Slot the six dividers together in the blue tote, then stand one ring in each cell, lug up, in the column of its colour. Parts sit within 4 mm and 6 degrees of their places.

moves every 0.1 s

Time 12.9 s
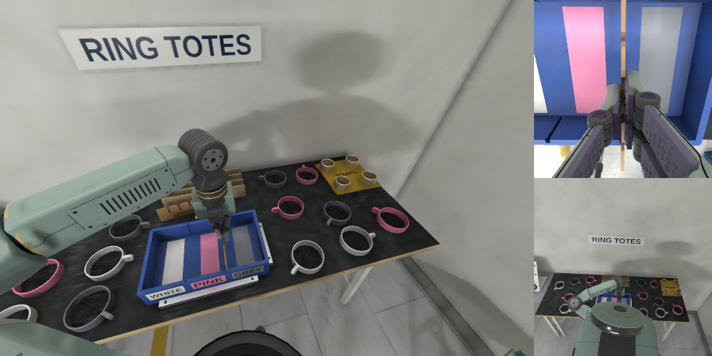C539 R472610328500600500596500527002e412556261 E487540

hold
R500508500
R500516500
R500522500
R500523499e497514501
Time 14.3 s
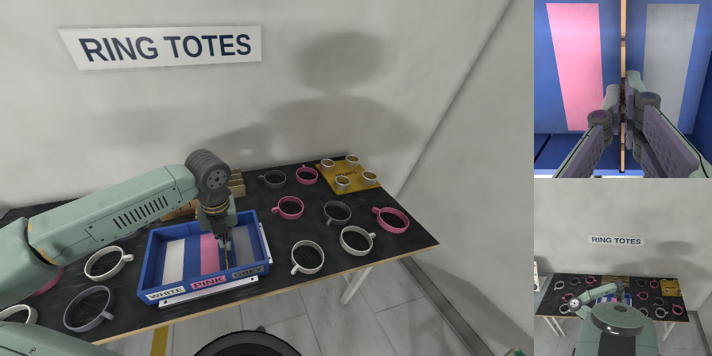C539 R472621328500600500596500527002e411562262 E487540

R500500500500500500520
hold
hold
hold
hold
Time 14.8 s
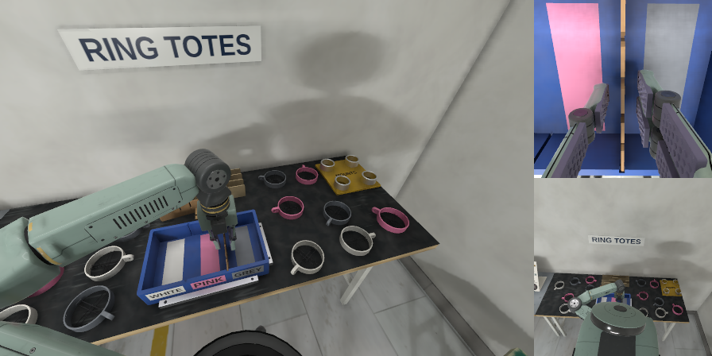C539 R472621328500600500596500527026e411562262 E487540

hold
R500497500
R500490500
R499479500500501500500
R496466503500503500500
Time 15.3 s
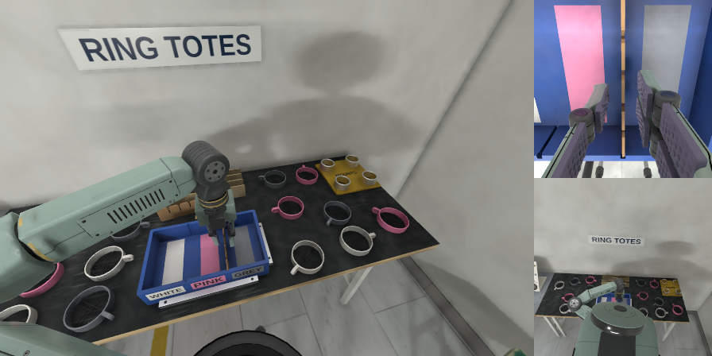C539 R472614329500600500597500525026e411559262 E487540

R491460508500509500500
R482467517500520500500
R474478525500528500500e501501507
R470490528499532500500e502497507
R469498528499533500500e501501508
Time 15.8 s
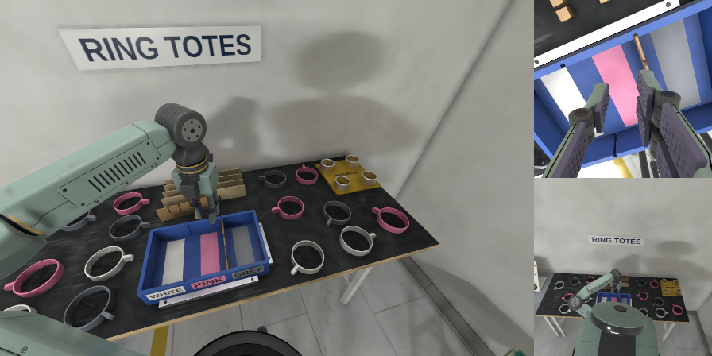C539 R460601339500600500598500482026e413556263 E487540

R469503528500533500500e501503509
R469507529501532500500e502499508
R470510528501531501500e502503510
R470513528501532501500
R472516527501531500500
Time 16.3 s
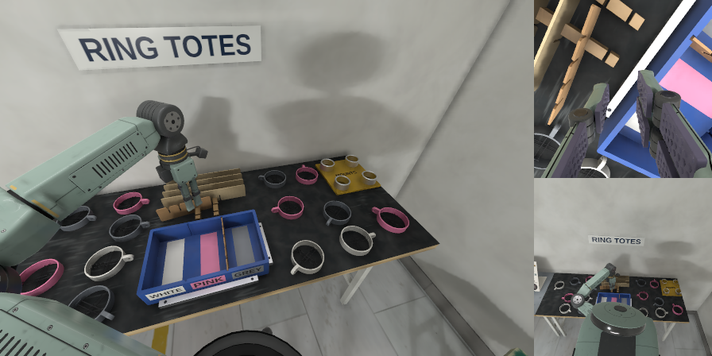C539 R443606354501600499572499430026e413559270 E487540

R473517525500529501500
R476516522500526501500
R481514517501521501500
R487510512501514501500
R492507507501508500500
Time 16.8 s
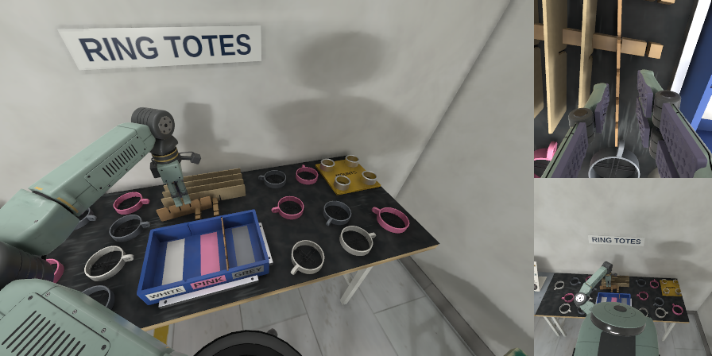C539 R433613364500600499540499408026e414565276 E487540

R497503503501504500500
hold
hold
R500500500
R500502500
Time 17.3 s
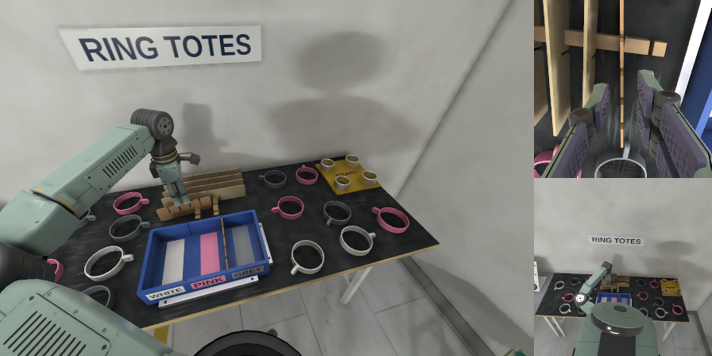C539 R432613364500600500538500407026e414566276 E487540

R500507500
R500512500
R499515500
R499516500
R500513500
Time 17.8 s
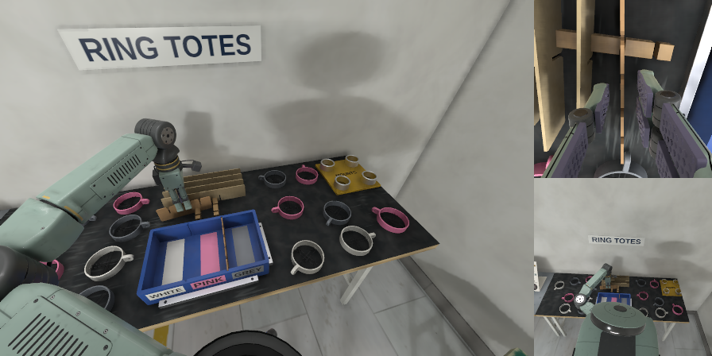C539 R432620364500600500538500408026e413569276 E487540

R500509501
hold
hold
hold
R500500499500500500474
hold
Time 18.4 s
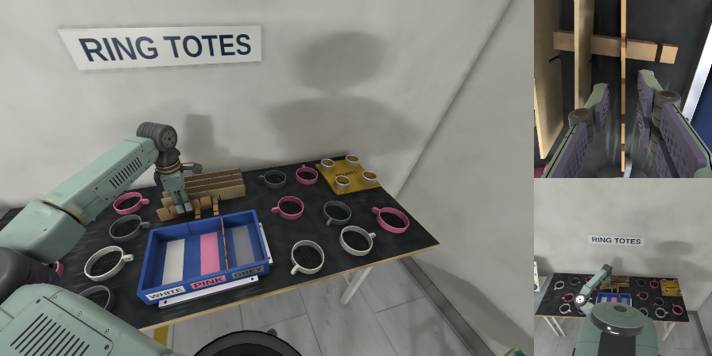C539 R432622364500600500538500407025e413570276 E487540

R500500500
hold
hold
hold
hold
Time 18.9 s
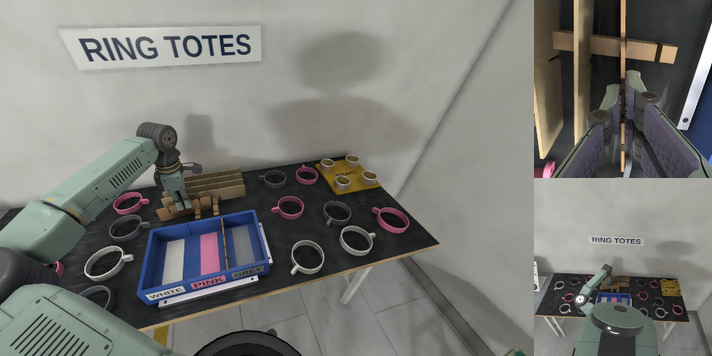C539 R432622364500600500538500408002e413570276 E487540

hold
R500496500
R500488500
R500476499500499500500
R501462496499496500500
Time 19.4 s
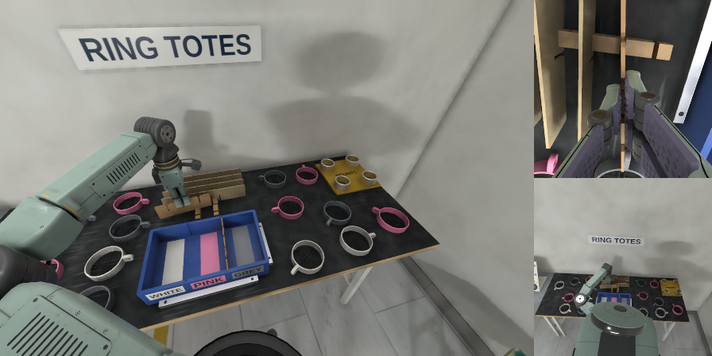C539 R432617364500600500538500408002e414567276 E487540

R502452490498490499500e504470497
R505457479496480497500e504463488
R507470471494472496500e502469482
R509482467494470495500
R509489466494469494500
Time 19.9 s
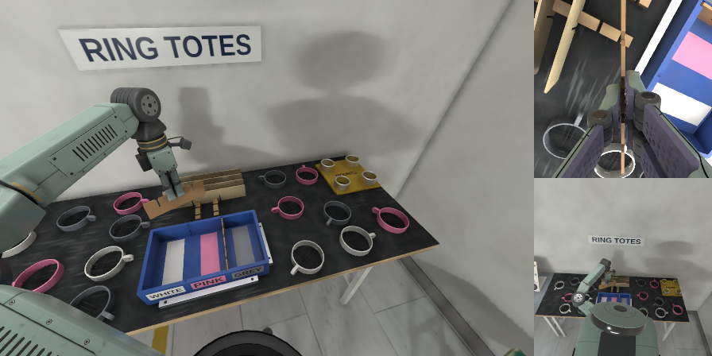C539 R435598352506600494570492429002e415553268 E487540

R509495466494468493500
R509498466495467493500
R509501467496468493500
R509505468497469492500
R509508468498469492500e495512455
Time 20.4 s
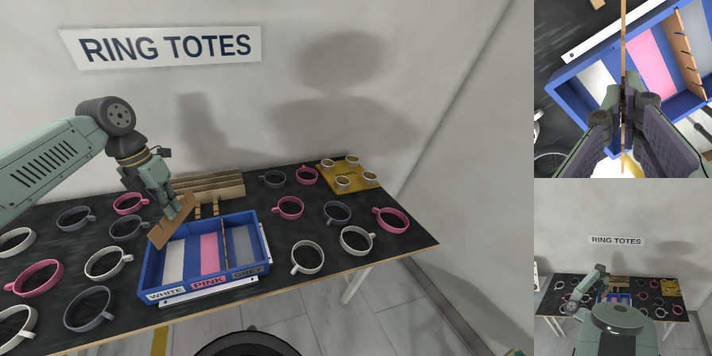C539 R440597336521598495595479476002e412551249 E487540

R508509470499471492500
R507509474500475493500
R505508479500479494500
R504506486501485496500
R503504491501491498500
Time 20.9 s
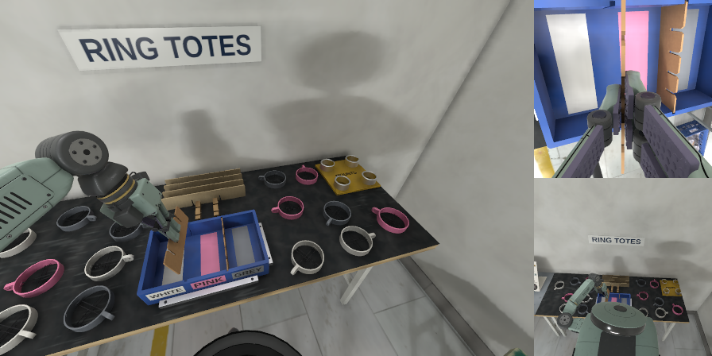C539 R444602322533594508592466522002e413556228 E487540

R501502496500497499500
hold
hold
hold
R500500500502499501500
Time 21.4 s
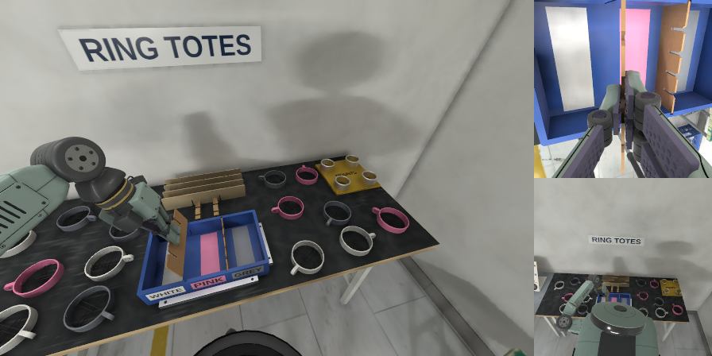C539 R444602321533594509591466525002e413556226 E487540

R500501499504498501500
R500507499504499501500
R500513500
R500513500
R500508500
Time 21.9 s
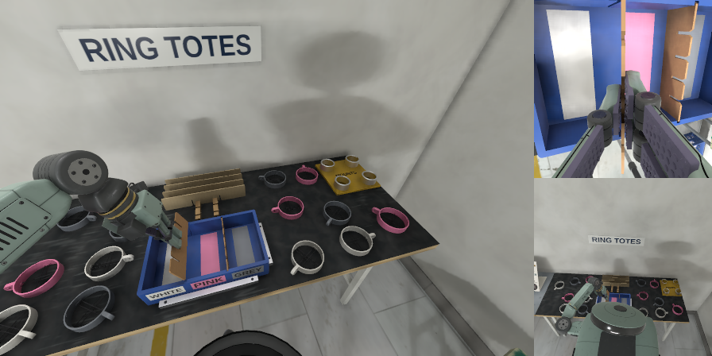C539 R444607321532594514591466525002e414559223 E487540

R499505500
R499504500
R499503500
R500502500
R501502500499500503500
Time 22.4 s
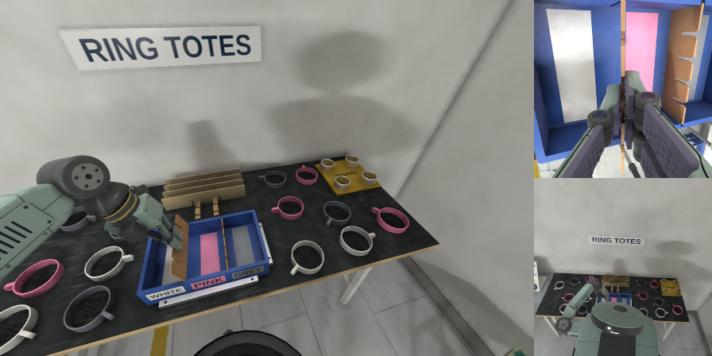C539 R444608321532594514590465525002e413560223 E487540

R503502500498500506500
R505501501498500510500
R506500501497500513500
R506500502497500513500
R506501502497500513500e501487518
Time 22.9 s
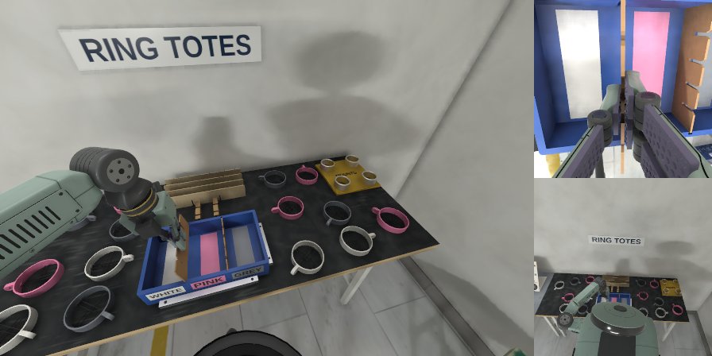C539 R446609321516598510595482526002e415550228 E487540

R506503502497500512500e499494520
R506504501497500510500e500493518
R504503501498500506500e501494512
Re500498504
R500500500500500500500
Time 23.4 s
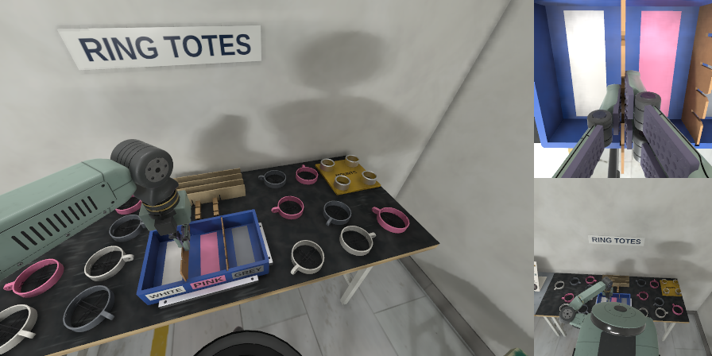C539 R449610322499600505596500527002e415547236 E487540

hold
R500501500
R500507500
R500515500
R500521500
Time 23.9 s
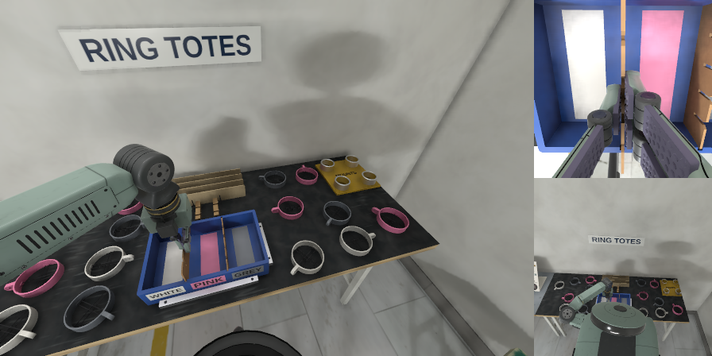C539 R449613322499600505596500527002e414548236 E487540

R500523500
R501519500
R501513500
R500507500
hold
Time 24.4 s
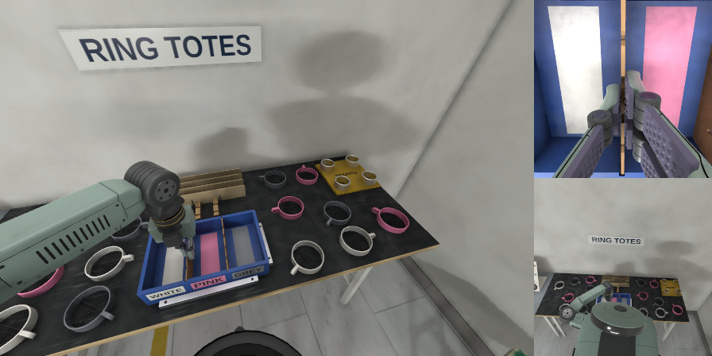C539 R449621322499600505596500527002e413551237 E487540

hold
R500500500
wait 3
R500500500500500500520
hold
hold
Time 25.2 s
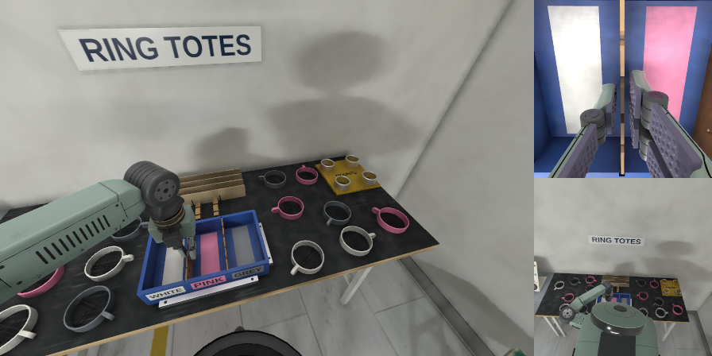C539 R449621322499600505596500527016e413551237 E487540

hold
hold
hold
R500497500
R500488500
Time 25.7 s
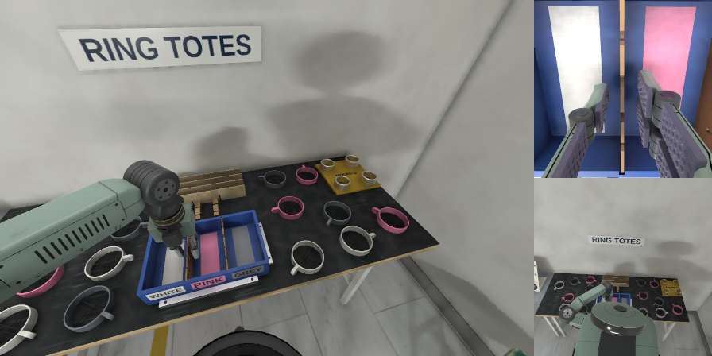C539 R449620322499600505596500527026e413551237 E487540

R500476501500499500500
R500461506500496500500e501496505
R499454514500489500500e500496514
R499457527499478500500e500495531
R499465537499470500500e504488542
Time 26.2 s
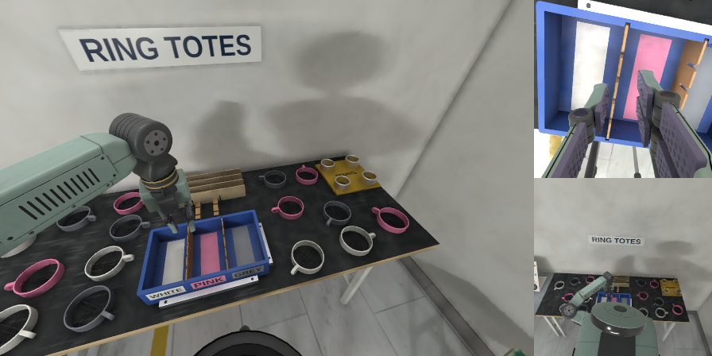C539 R448599330498600504587500548026e414547243 E487540

R500477542499467499500e506489545
R500488543499466499500e505497546
R499498543499466500500e507498543
R499506543500466500500
R499512542500466500500e509502538
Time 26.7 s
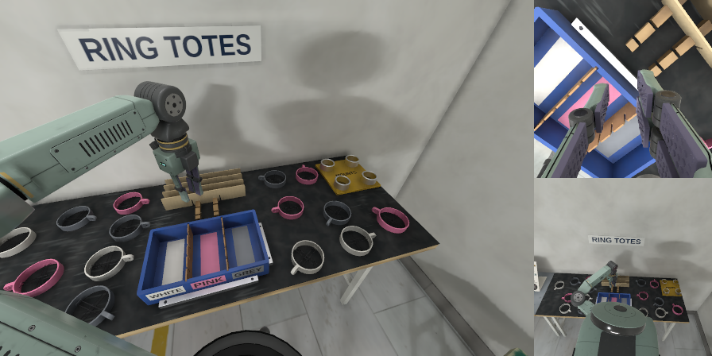C539 R448596353498600500542500591026e417544266 E487540

R499518543500466499500e506516540
R500525542501467499500e506519538
R500529539501468500500
R499530536501471500500
R499526529501477500500
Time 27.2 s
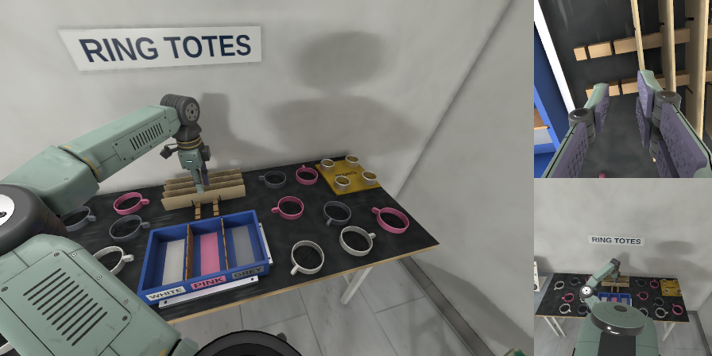C539 R447609374500600499486501599026e422551286 E487540

R499520521501483500500
R500512512501490500500
R500506505
hold
hold
R500500500
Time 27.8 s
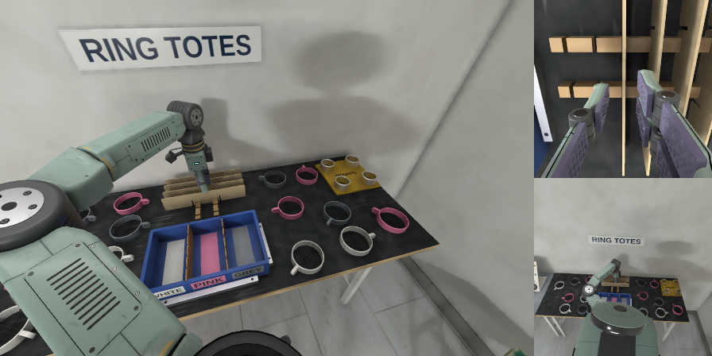C539 R447614378500600500473500596026e424554291 E487540

R500502500
R500507500
R500512500
R500515501
R500516501
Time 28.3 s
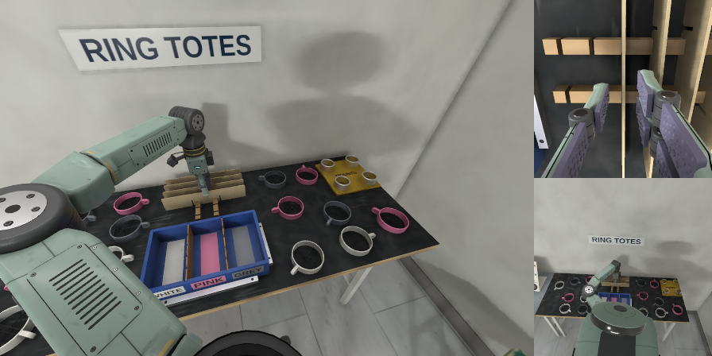C539 R447618378500600500474500596026e423556291 E487540

R500513500
R500508500
hold
hold
hold
R500500500500500500474
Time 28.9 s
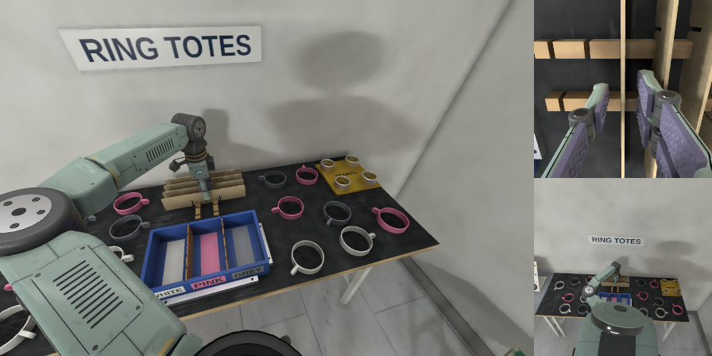C539 R447622378500600500474500596026e423557291 E487540

hold
hold
hold
hold
hold
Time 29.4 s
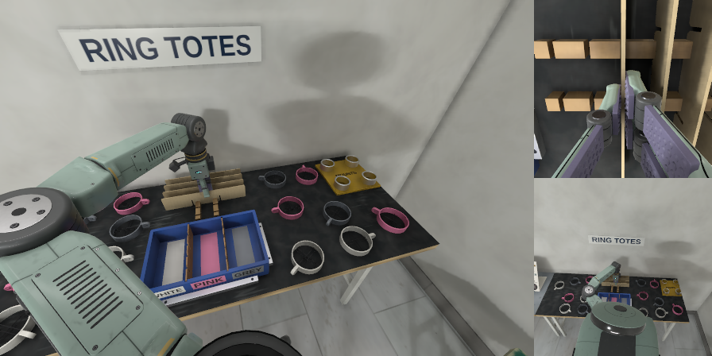C539 R447622378500600500474500596003e423557291 E487540

hold
hold
R500497500
R500489500
R500478498
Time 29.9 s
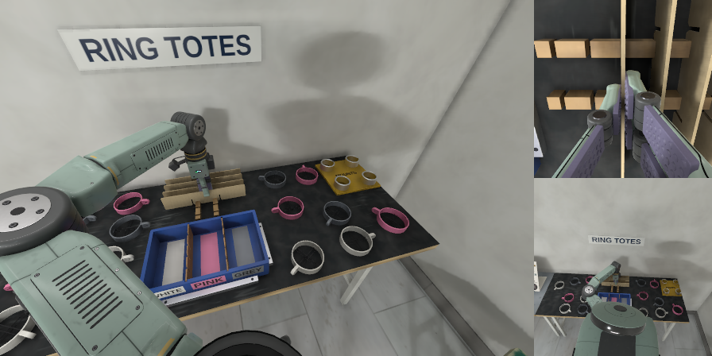C539 R447620378500600500474500596002e423556291 E487540

R501467494
R504461485
R508463471
R511470459500500499500
R513478451e486493461
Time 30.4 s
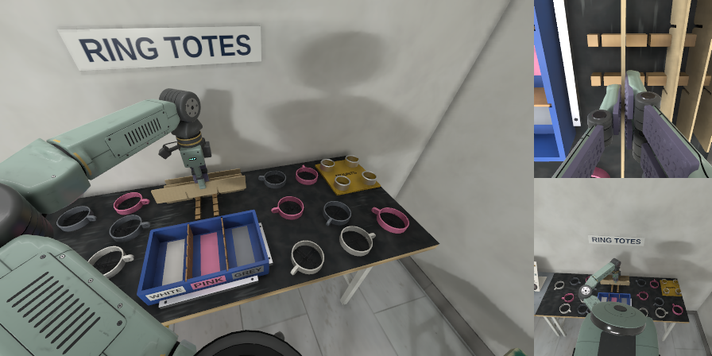C539 R450602367500600501474499596002e421546281 E487540

R515483447499500498500e483506462
R514486446499500498500e486506463
R514487445
R515488444499500498500
R515489445
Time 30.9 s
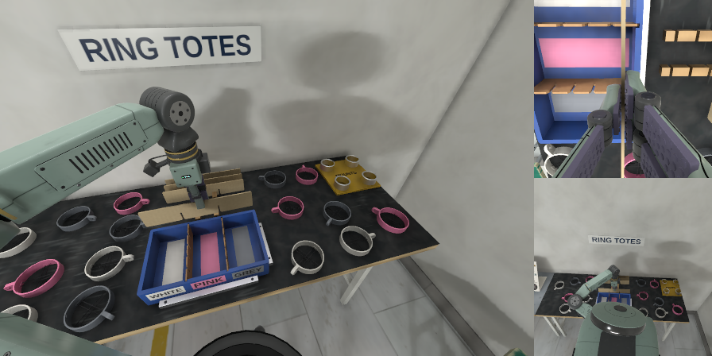C539 R457595341501600502474499596002e415546258 E487540

R515493446499500498500e496501458
R514500451e496507462
R511510460499500498500
R507517473
R504517487
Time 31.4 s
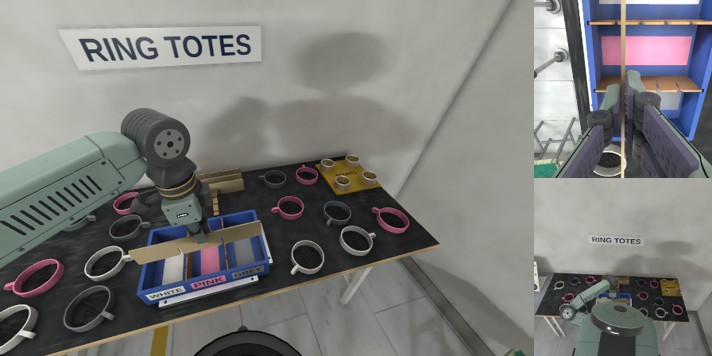C539 R464595316504600502473499596002e414548239 E487540

R502513495
R501507499
hold
hold
R500507501
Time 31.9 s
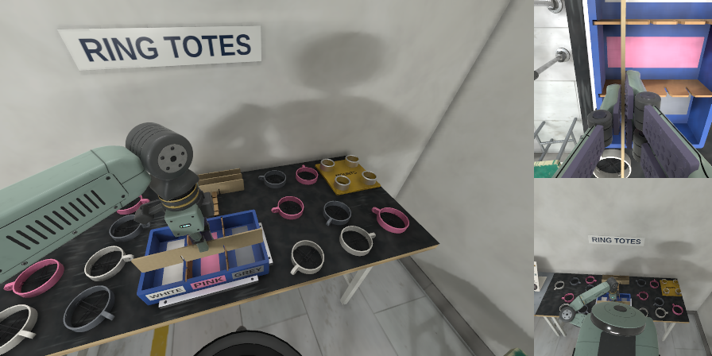C539 R465599314504600501473500596002e413550238 E487540

R500515501
R500517501
R499513500
R498508499
R496506499
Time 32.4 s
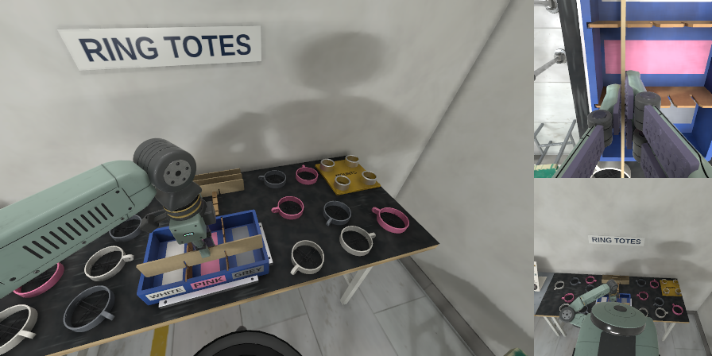C539 R465606314504600501474500596002e412552238 E487540

R497506499500500501500
R500508500500500502500
R502512500499500503500
R502517501499500503500
R501524501e497509507
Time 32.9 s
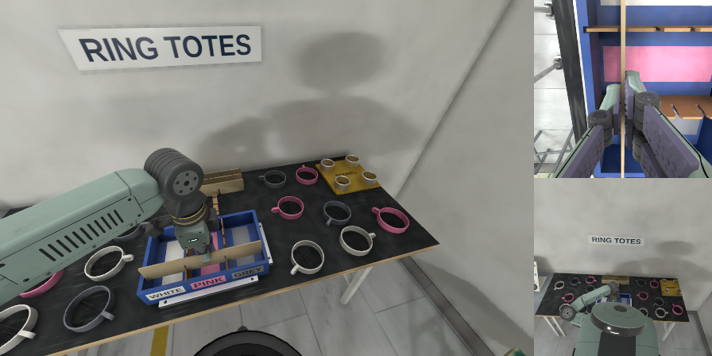C539 R465611314501600500474500596002e412552240 E487540

R501527500e496514504
R500522500
R500514500
R500506500
hold
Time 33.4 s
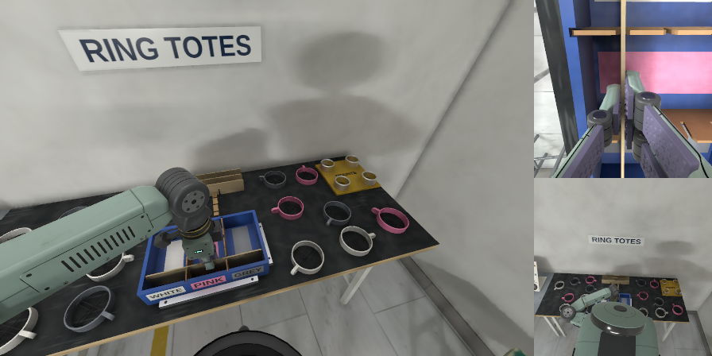C539 R465621314500600500473500596002e411557241 E487540

hold
R500500500
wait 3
R500500500500500500520
hold
hold
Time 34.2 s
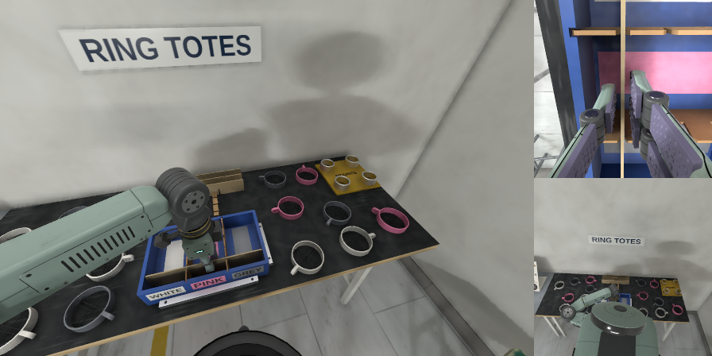C539 R465621314500600500474500596016e411557241 E487540

hold
hold
hold
R500497500
R500489500
R500476502
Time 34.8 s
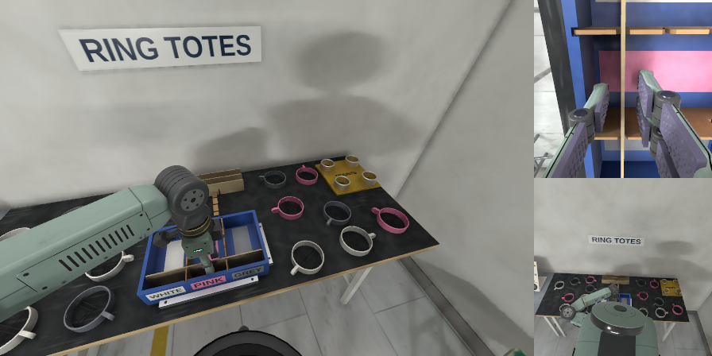C539 R465619314500600500474500596026e411556241 E487540

R498462506
R496457516
R492465532
R488479546e504491538
R486495552e502500541
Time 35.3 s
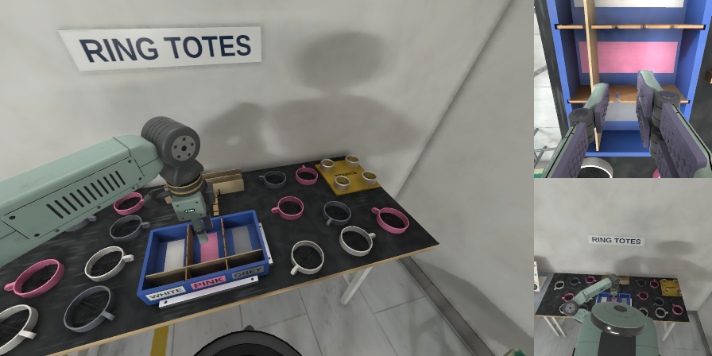C539 R461601327500600500473500596026e414548250 E487540

R486506554e504503543
R485512555e505506543
R485513556e507509544
R485514556
R486515555
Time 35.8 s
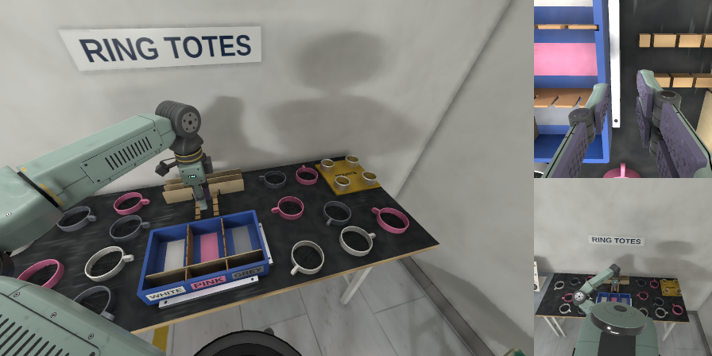C539 R453606356501600499474501596026e417551274 E487540

R485514555
R486513553
R487513549
R489512541
R492508529
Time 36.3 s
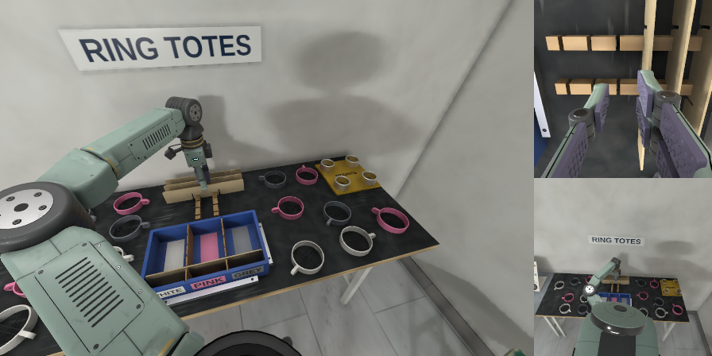C539 R446612382501600499473501596026e425557294 E487540

R495505518
R497503508
hold
hold
R500500500
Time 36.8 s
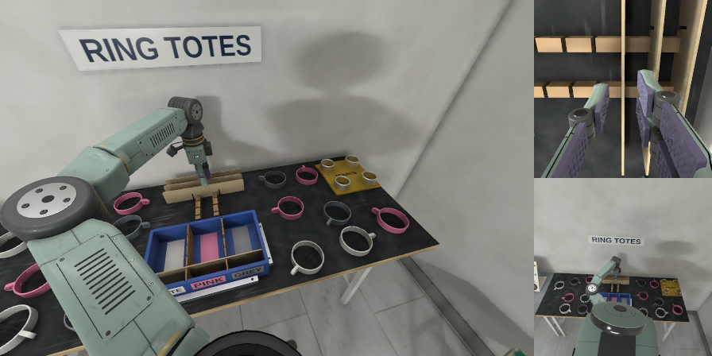C539 R445614386500600500474500596026e427558298 E487540

R500502500
R500507500
R500512500
R500515500
R500516500
